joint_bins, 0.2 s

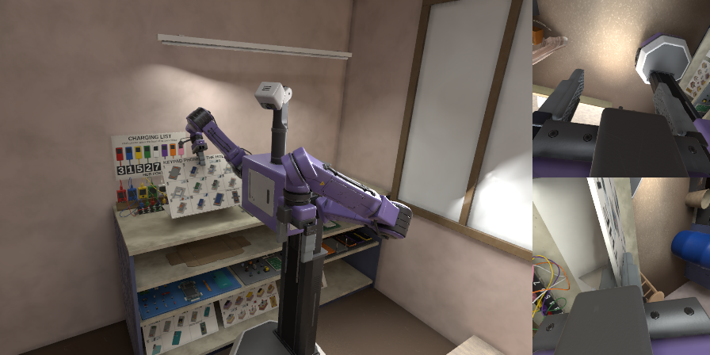R joints 141 14 -91 101 78 -126 117, 166 -553 295, 0 51 -86, 0 86 51, 7. L joints 70 105 144 116 37 165 124, 310 462 349, 0 0 -100, 0 -100 0, 94. Torso joints 753. Base. Camera 754 1021 753, -51 -81 -30, -85 53 4

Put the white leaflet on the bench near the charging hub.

128 128 128 128 128 128 129 1 127 127 129 127 127 128 128 255 128 156 128 128
